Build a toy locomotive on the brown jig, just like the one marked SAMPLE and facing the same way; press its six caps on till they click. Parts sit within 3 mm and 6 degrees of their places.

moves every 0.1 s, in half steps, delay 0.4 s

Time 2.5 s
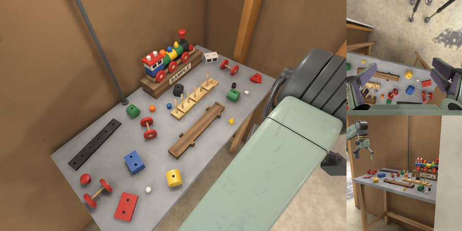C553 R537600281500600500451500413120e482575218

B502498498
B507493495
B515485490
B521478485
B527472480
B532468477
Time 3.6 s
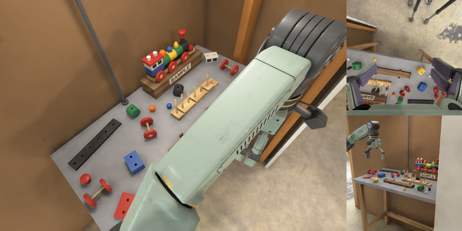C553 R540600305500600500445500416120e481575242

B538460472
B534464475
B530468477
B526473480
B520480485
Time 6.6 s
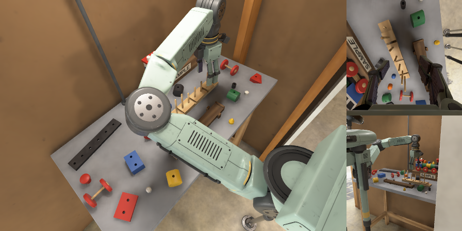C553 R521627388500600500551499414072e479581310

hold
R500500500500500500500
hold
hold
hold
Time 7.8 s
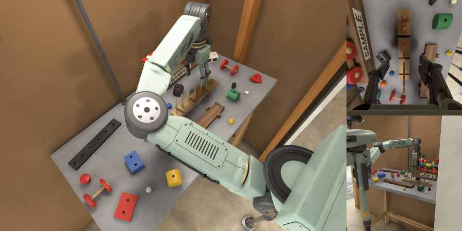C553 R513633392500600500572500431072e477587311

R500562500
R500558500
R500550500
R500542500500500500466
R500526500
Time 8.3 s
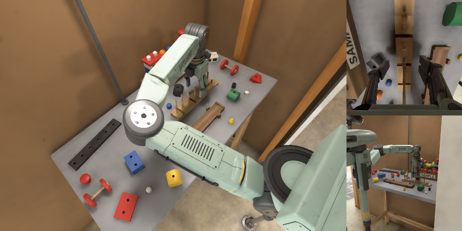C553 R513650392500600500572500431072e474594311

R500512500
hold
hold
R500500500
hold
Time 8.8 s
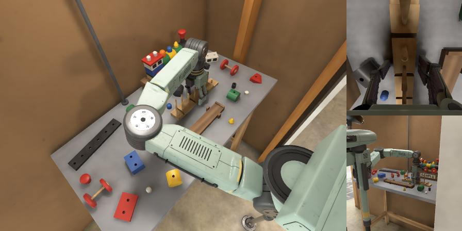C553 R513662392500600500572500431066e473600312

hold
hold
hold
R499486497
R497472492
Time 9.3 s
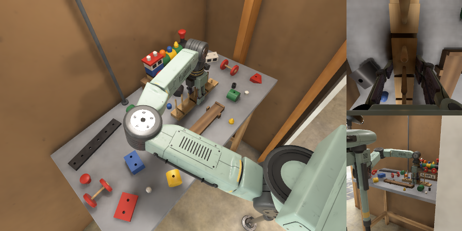C553 R513662392500600500572500431050e472600311

R489458468
R477450442
R465446416
R462446401
R464464402
R467488413
R475514437
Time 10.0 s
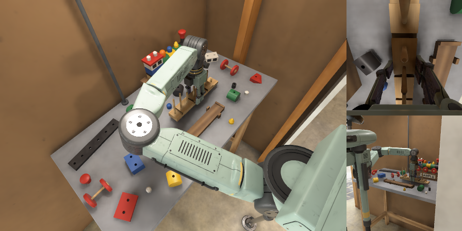C553 R509653384500600500572501431050e470595299

R485530459
R493526479
hold
R498500499
hold
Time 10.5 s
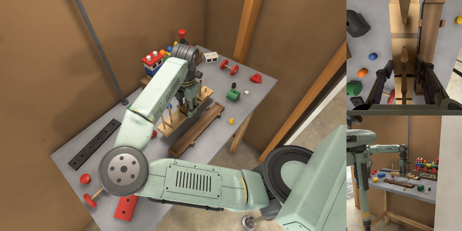C553 R501650362500600500573500431050e466595278

hold
hold
hold
R508500493501500503500
R518502482502500505500
R529504472505500509500
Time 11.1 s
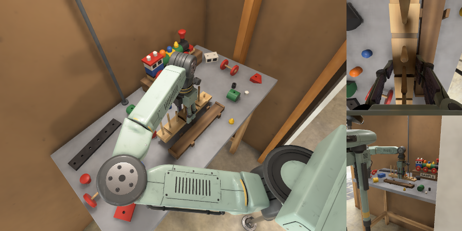C553 R500652361500600500572500431050e466596277

R538504463506500510500
R538506463506500510500
R534508468504500506500
R526510475
R520508483500500500500
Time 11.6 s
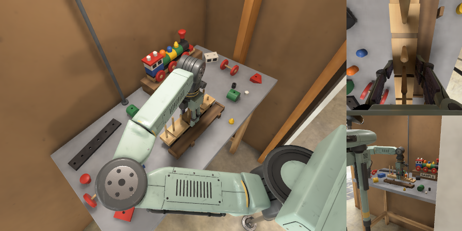C553 R505653356495600502572505431050e467594275

R511504492
R506502501
R504502502501500498500
R501504498504500497500
R502502496
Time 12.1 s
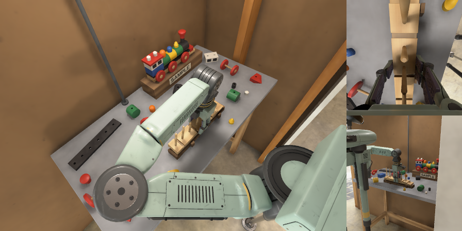C553 R512655349491599505572510431050e467593271

R502500496
R501500498497500496500
R500502500495500493500
R499506502491500491500
R497506501491500491500
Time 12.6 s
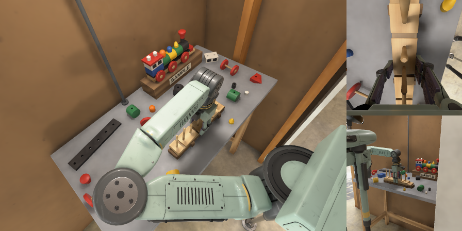C553 R512656349492599507572510432050e467594270

R497506501495500493500
R497504501497500496500
R499502502
hold
hold
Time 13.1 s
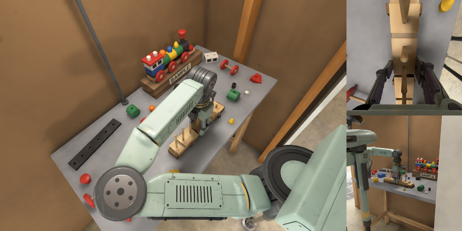C553 R512658349499600501573501431050e466596271

R500502500500500500510
hold
hold
hold
hold
hold
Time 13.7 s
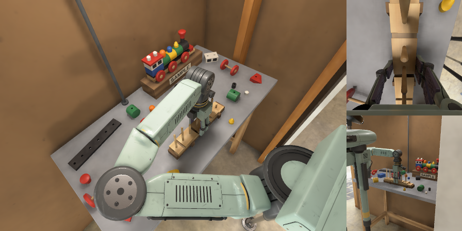C553 R512658349500600500573500431055e466597271

R500492500
R500478500
R500452500
R500422500
R493404501500502500540
R484402501498504499500
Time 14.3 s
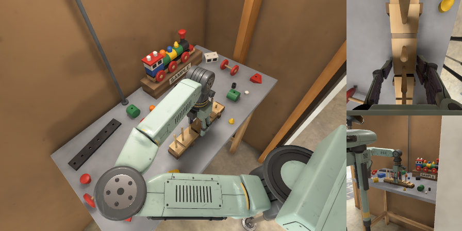C553 R512657349500600500573500431060e466596271

R460414500498512499500
R428430500500520500500
R403454502500528500500
R392478502500532500500e497516483
R385510503499532502500e498514477
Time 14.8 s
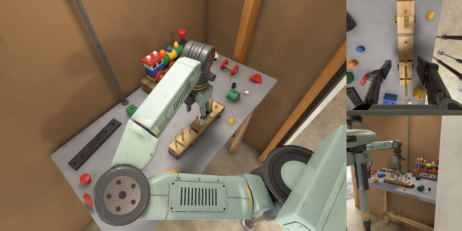C553 R508633349500600500570500428070e469588269

R387546503499532502500e499514475
R394568502499530502500e498516481
R402574501499528502500e494528486
R418568500502524501500
R437554500502518501500
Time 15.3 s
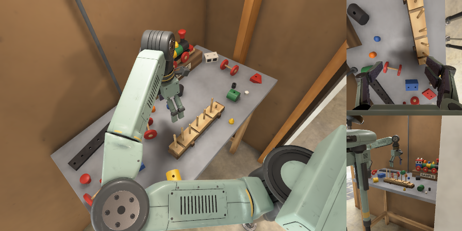C553 R483629350500600500550500413100e468591265

R460534500501512503500
R482514500
R494506499
hold
hold
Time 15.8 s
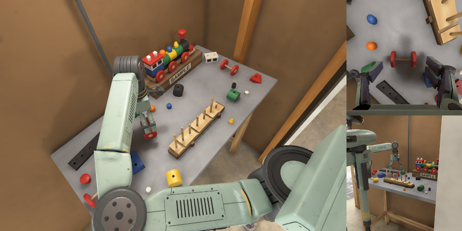C553 R462645351501600500530500405100e467599262

hold
R500510500
R498520499
R499534497500498500500
R501542498
R500540500
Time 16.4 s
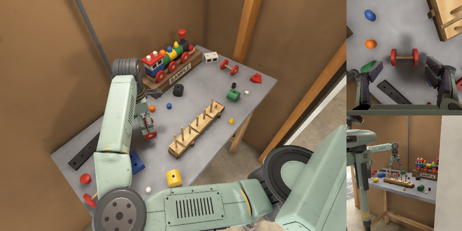C553 R461646351500600500529500404100e466600262

R500528500500500500467
R500516500
R500508500
hold
hold
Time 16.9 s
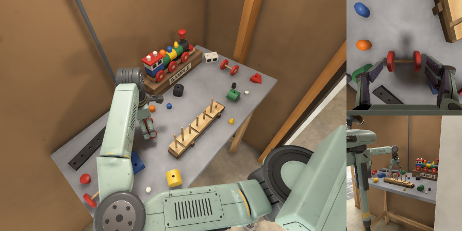C553 R461655351500600500530500405100e466604261

hold
hold
hold
hold
hold
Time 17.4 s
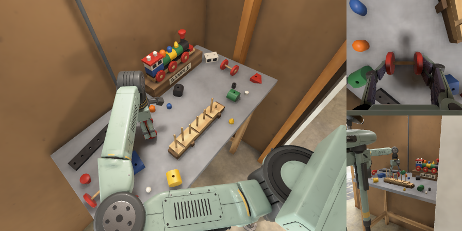C553 R461657351500600500530500405078e465605261

R501486498500498500500
R504470495
R520446487500492500500
R537428478500484500500
R552412467500476500500
R560404460498472499500
R566398457499472497500
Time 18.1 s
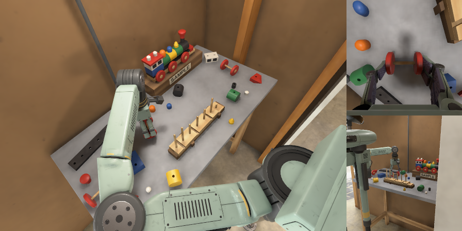C553 R461653350500600500531500405077e466602260

R565404458499472497500
R555422465498474499500
R549442468498478499500
R552474467499478497500
R553504466499478497500
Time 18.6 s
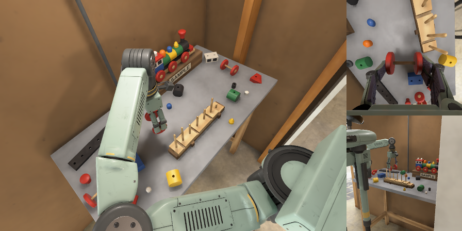C553 R476629340499600501552501415077e473587251

R539534475498482499500
R525558486500488500500
R513584491501494498500
R507596495501496498500
R506584496
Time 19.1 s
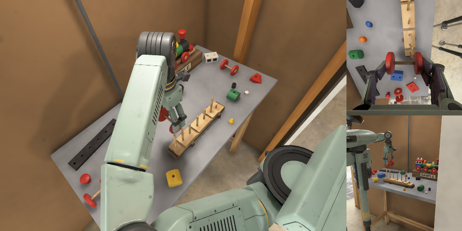C553 R490620331499600500569501427077e478581244

R505558498500498500500
R504530497
R501512498
hold
hold
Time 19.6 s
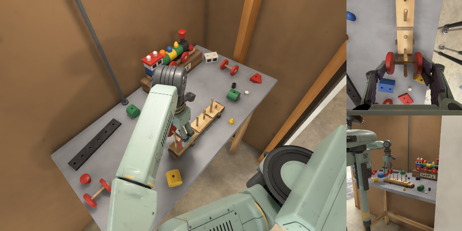C553 R493642330500600500572500431077e476590241

hold
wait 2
R500512500
R502524501
R502534501
R500536500
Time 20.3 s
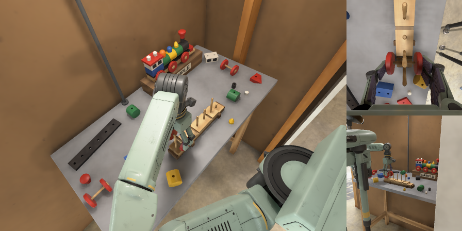C553 R493644329500600500572500431077e476590241

R503530499e498506499
R500522500e500502500
R500518500
R500516500
R500510500
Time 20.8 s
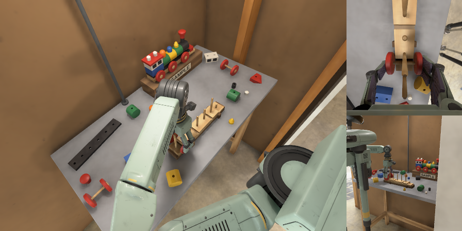C553 R493651329500600499572500431077e475593241

hold
hold
R500502500500500500511
hold
hold
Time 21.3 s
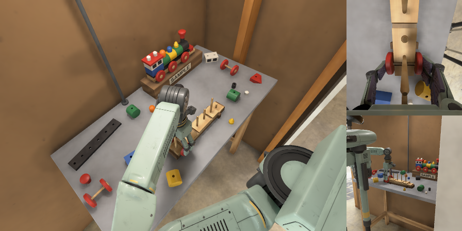C553 R493655330500600500572500431077e474594241

hold
hold
hold
R500492500
R500478500
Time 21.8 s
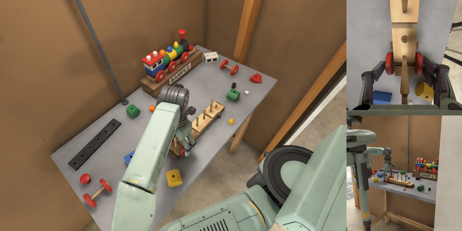C553 R493656330500600500572500431088e474594241

R503462504500500500512
R508448511
R524450528
R546468552500502500500
R563486576e467496604
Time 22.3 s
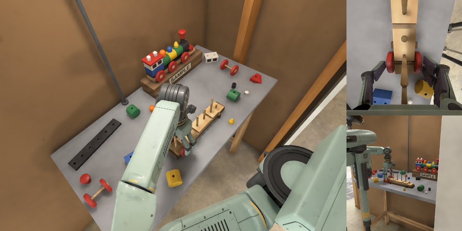C553 R493653330500600500572500431088e475593241

R575496593500502500500e467500631
R581502598500504500500e473510645
R581502598500504500500e486512647
R585502600501504498500
R584504601e515502641
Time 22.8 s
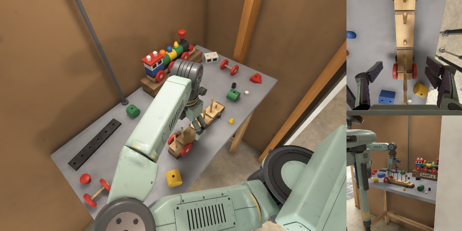C553 R507644345500600500572500430100e470587263

R578504601502504501500e521520638
R575504606e534518635
R570504612503504499500
R562502615503504499500
R554502618
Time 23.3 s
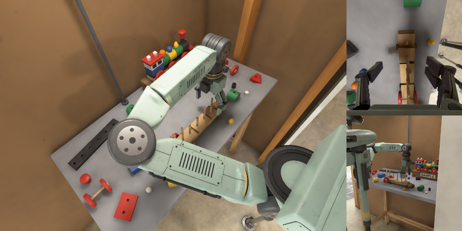C553 R527644368500600499570499428100e471588294

R548502620503504499500
R548502624
R546502623504504502500
R545504618504504502500
R544504615
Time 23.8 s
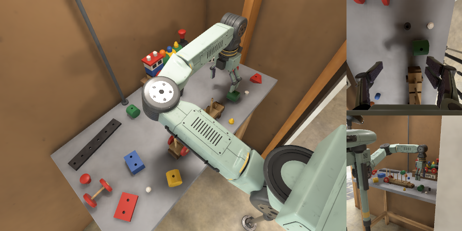C553 R544645398500600499567499426100e484590327

R535506595504502500500
R527506576504502500500e574506541
R515504547
R504500524
hold
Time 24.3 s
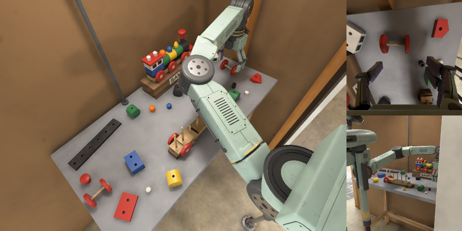C553 R558646431500600499565499424100e513595354

hold
hold
hold
hold
hold
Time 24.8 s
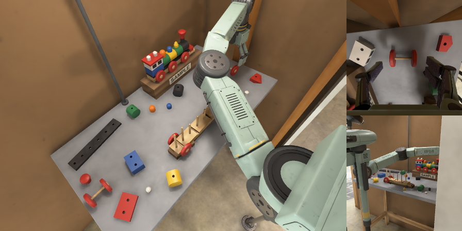C553 R560646437500600500565500424100e521596357

R497508501
R497520501
R496536500
R496544498500502500500
R498538499
R500528500500500500466
R500516500
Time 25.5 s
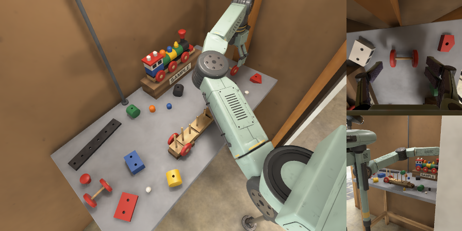C553 R560649437500600500565500424100e519597357

R500508500
hold
hold
hold
hold
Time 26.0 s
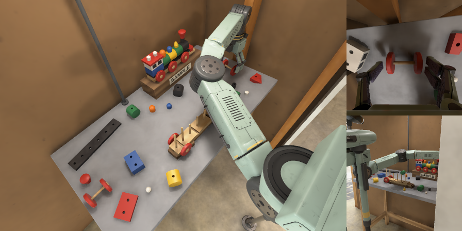C553 R560657437500600500564500423097e518600357

hold
hold
hold
R499486497
R494470490
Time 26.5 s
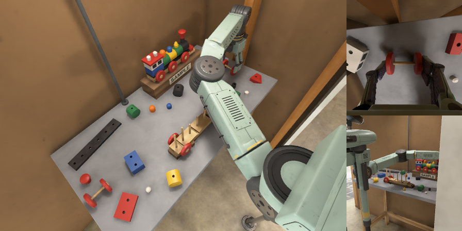C553 R560657437500600500564500423077e518600357

R482460469
R467454444500498500500
R456448418498496499500
R447444400498496499500
R443444394498496499500
R441442393
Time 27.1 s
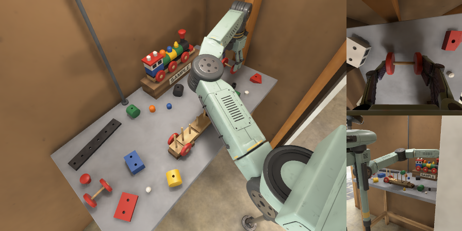C553 R558652434500600501564501423077e515597355

R441442393496496500500
R443444394496496500500
R442444396496496498500
R442444396496496498500
R441446393497496501500
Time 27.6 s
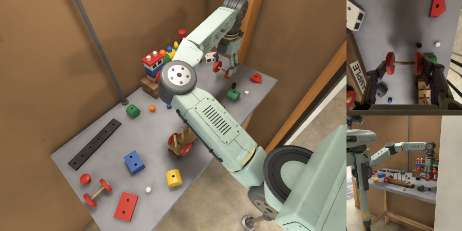C553 R542636407500600502567501426077e490584329

R439454388497496501500
R438478385498496499500
R438504387496496498500
R438530389496496500500
R443552398497496501500
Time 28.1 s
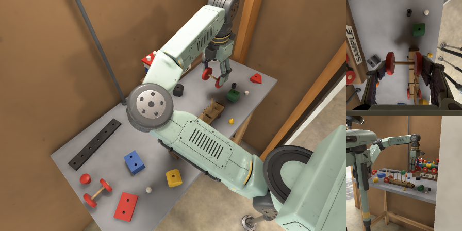C553 R528623382500600501569501428077e479579308

R457574421
R470590443498498499500
R483582467
R492562485
R496532494
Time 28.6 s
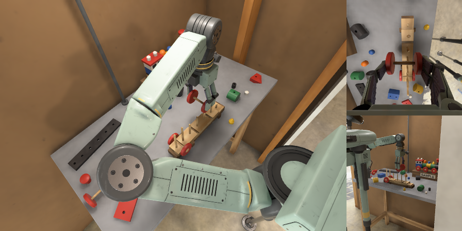C553 R512626353499600501572501431077e470586276

R499512497
hold
hold
hold
hold
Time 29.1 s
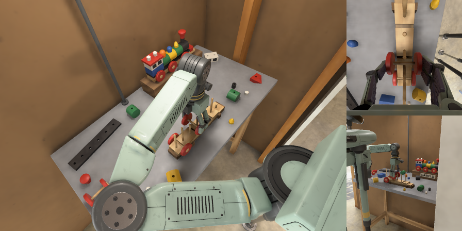C553 R507644345500600500573500431077e467597265

hold
R500512500
R500524500
R500534500
R502536501500500500500
R500532500
R500522500
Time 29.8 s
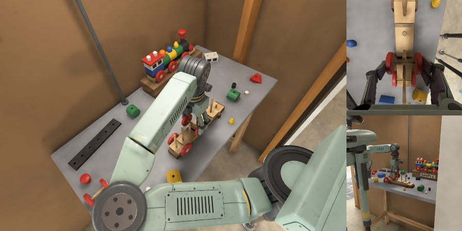C553 R507647345500600500573500431077e466598265

R500518500
R500516500
R500510500
R500504500
hold
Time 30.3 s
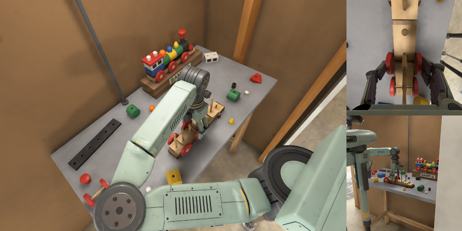C553 R507654345500600500573500431077e466601265

hold
R500500500
hold
hold
hold
R500500500500500500511
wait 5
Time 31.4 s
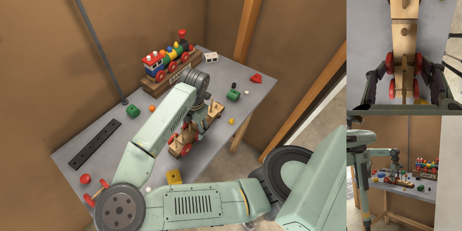C553 R507655345500600500573500431077e466602265

R500496500
R500484500
R497468496500498500512
R494454490500496500500
R485450481500490500500
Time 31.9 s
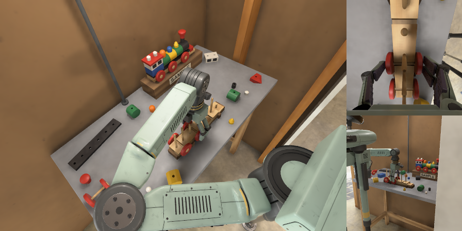C553 R507655345500600500573500431088e466602265

R470464461500478500500
R454480439500468500500
R437492420498458499500
R424498409498450499500
R417502410500446500500e563484382
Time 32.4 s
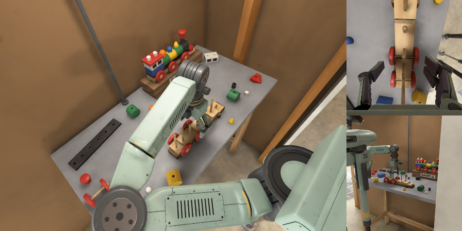C553 R506646342499600500575500434098e467598262

R407502417499444502500e566474397
R397500429499444502500e551488427
R392502443500446500500e534500454
R385504443500444500500e527498469
R385504443499444502500e518502478
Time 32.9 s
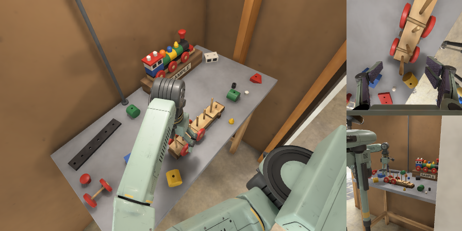C553 R489644323500600500595500468100e477598234

R387504444499446502500e510500489
R386506446497446501500e504498495
R387504444498444504500
R394504448498448504500
R404506455499454502500
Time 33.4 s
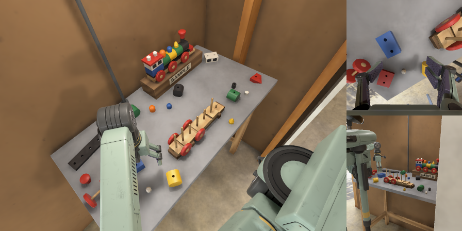C553 R460644306501600501598499519100e486597221

R419506465499460502500
R441506475499472502500
R463504484499482502500
R483502494
R493500501499498502500
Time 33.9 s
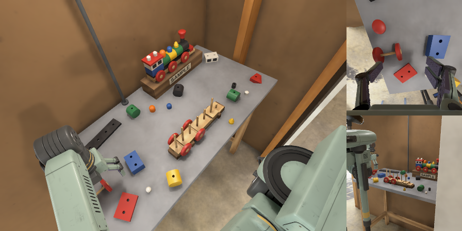C553 R431645292501600500578499562100e486597221

hold
hold
hold
R500510500
R500520500
